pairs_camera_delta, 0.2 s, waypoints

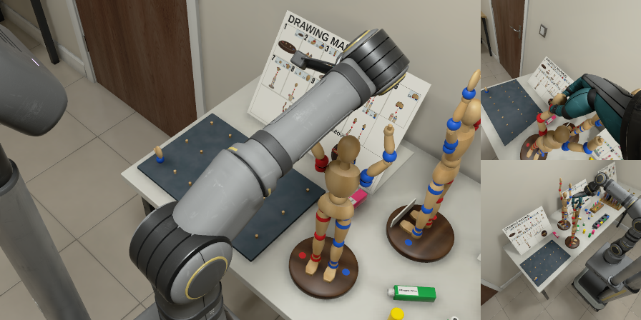R 132 -101 865, -31 50 81, 41 -70 59, 0, tips 14 31 105, 13 48 105, 5 37 55. Base. Camera 1885, -1 -65 -76

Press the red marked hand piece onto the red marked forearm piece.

position x=+0 y=+2 z=+2 rotation rx=+0.0 ry=+0.1 rz=+0.0 thumb thumb_x=+0 thumb_y=+8 thumb_z=-3 index index_x=+1 index_y=-7 index_z=-2 middle middle_x=+0 middle_y=+0 middle_z=+0 | base forward=+0 left=+0 turn_left=+0.0
